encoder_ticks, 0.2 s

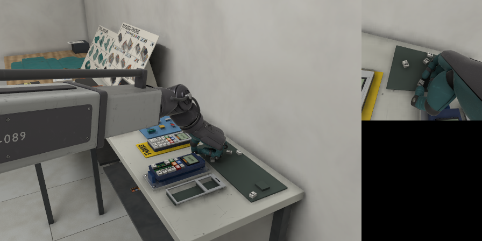R joints -11 77 142 -25 -48 68, 760 105 9, 11 22 -97, 77 -64 -6, 5, tips 17 31 104, 18 65 105, 6 36 87, -9 31 78, -18 32 71. Torso joints 698. Base. Camera 176 -379 479, 63 64 -43, 72 -70 1
1918,2923,142,1767,1502,2822,5,17,31,104,18,65,105,6,36,87,-9,31,78,-18,32,71,698,0,0,2048

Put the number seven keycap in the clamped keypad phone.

1917,2917,145,1764,1506,2827,6,17,30,104,17,66,105,6,36,87,-9,32,78,-18,32,71,698,0,0,2048
